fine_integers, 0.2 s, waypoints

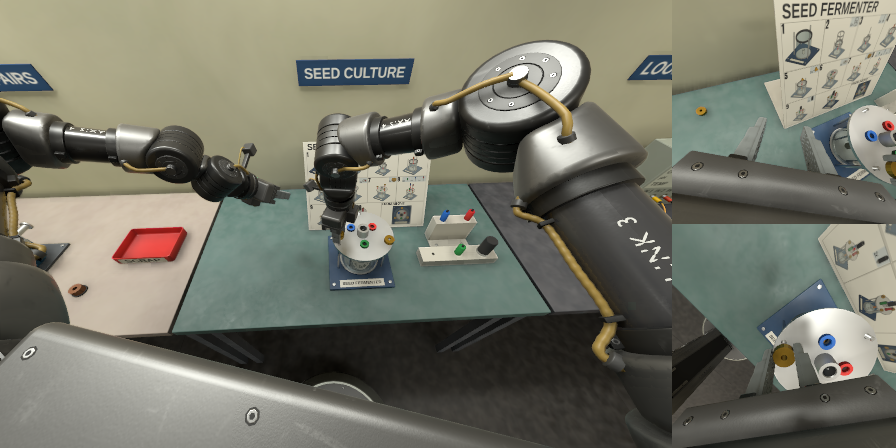R 495 83 199, 0 -1 -100, 99 -16 0, 27. L 577 280 245, 67 -23 -71, -33 -94 0, 49. Base. Camera 126 17 686, 63 13 -76, 20 -98 0
49547,8329,19872,23852,20338,-92,2661,57693,28042,24478,27498,-4626,11367,4853,0,0,0

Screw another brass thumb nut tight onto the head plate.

49578,8243,18853,23788,20463,90,0,57683,27969,24505,27498,-4633,11370,4853,4,0,-3
